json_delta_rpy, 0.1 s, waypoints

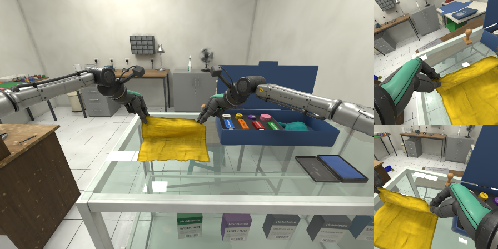R 698 -58 92, 0 56 -83, 100 -2 -1, 0, tips 14 37 125, 23 49 125, 7 50 126, -10 43 56, -22 42 51. L 700 154 91, -2 -34 -94, -100 1 1, 0, tips 14 -39 125, 24 -48 125, 5 -51 126, -10 -43 56, -22 -42 51. Base. Head 0 23. Camera 130 0 366, 89 0 -46, 0 -100 0

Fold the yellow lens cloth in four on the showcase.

{"right": {"position": {"x": -31.4, "y": -1.9, "z": -0.5}, "rotation": {"roll": -0.3, "pitch": -2.1, "yaw": -0.2}, "thumb": {"thumb_x": 2.2, "thumb_y": 19.5, "thumb_z": -6.9}, "index": {"index_x": -2.2, "index_y": -8.0, "index_z": -3.0}, "middle": {"middle_x": -1.4, "middle_y": -8.7, "middle_z": -4.5}, "ring": {"ring_x": -0.2, "ring_y": 0.3, "ring_z": -0.3}, "little": {"little_x": 0.8, "little_y": -0.9, "little_z": 0.7}}, "left": {"position": {"x": -31.6, "y": -1.3, "z": -0.9}, "rotation": {"roll": -0.1, "pitch": -1.8, "yaw": 0.4}, "grip": 0.01, "thumb": {"thumb_x": 2.6, "thumb_y": -16.6, "thumb_z": -5.6}, "index": {"index_x": -2.7, "index_y": 7.1, "index_z": -2.7}, "middle": {"middle_x": 0.1, "middle_y": 8.3, "middle_z": -4.2}, "ring": {"ring_x": -0.1, "ring_y": -0.2, "ring_z": -0.1}, "little": {"little_x": 0.4, "little_y": 0.0, "little_z": 0.0}}, "base": {"forward": -0.2, "left": 0.5, "turn_left": 0.0}, "head": {"pan": 0.0, "tilt": 0.5}}
